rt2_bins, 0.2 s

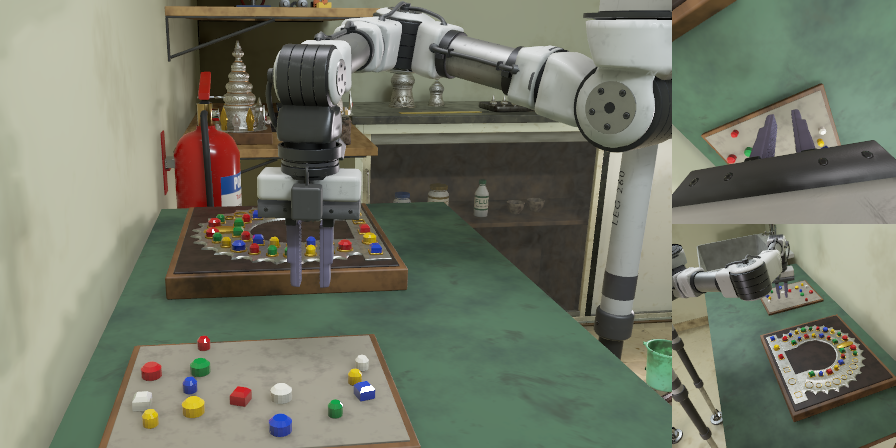R 638 26 90, 0 -1 -100, -97 25 0, 22. Base. Camera 743 753 364, -17 -94 -28, -98 18 1

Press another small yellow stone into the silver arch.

0 120 163 128 128 128 128 204 128 128 128
